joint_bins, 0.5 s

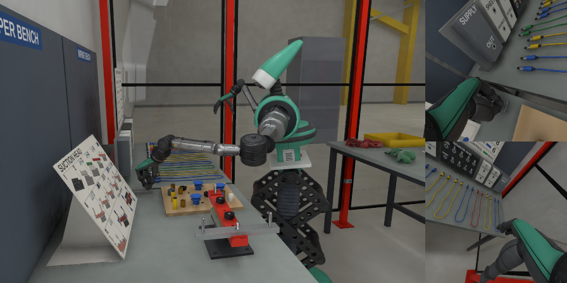R joints 18 56 44 117 67 -113 1, 377 -480 225, 0 0 -100, 100 0 0, 96, tips 15 -12 123, 21 106 124, 4 106 125, -13 107 122, -28 104 102. L joints 43 71 -34 91 79 -55 -7, 557 414 19, 1 0 -100, -96 30 -1, 0, tips 15 -44 123, 24 -49 125, 6 -49 124, -10 -43 56, -22 -41 51. Torso joints 231. Base. Camera 84 1589 463, 17 -96 -20, -98 -18 1

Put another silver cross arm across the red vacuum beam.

128 128 128 128 128 128 128 255 128 128 128 128 128 128 128 128 128 128 128 128 128 128 128 122 133 127 149 119 131 150 0 127 131 129 128 126 128 128 127 129 128 128 128 129 128 129 128 128 128 128
